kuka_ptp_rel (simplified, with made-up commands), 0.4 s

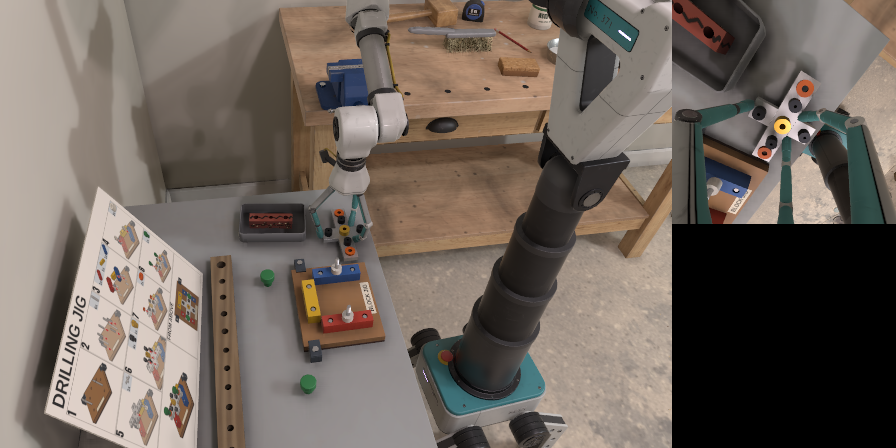R joints 71 53 -120 126 50 -64 -90, 370 -193 19, 0 0 -100, -100 6 0, 60, tips 0 -54 198, 20 17 197, -22 18 198. Torso joints 497. Camera 660 639 944, -21 -67 -72, -97 25 5

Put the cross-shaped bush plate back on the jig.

PTP_REL {A1 4.66, A2 0.39, A3 0.58, A4 4.19, A5 4.10, A6 -3.07, A7 0.88}
GRIP(45.5)
SET_index({index_x 2.2, index_y -0.7, index_z 1.0})
SET_middle({middle_x -3.2, middle_y -1.0, middle_z 1.1})
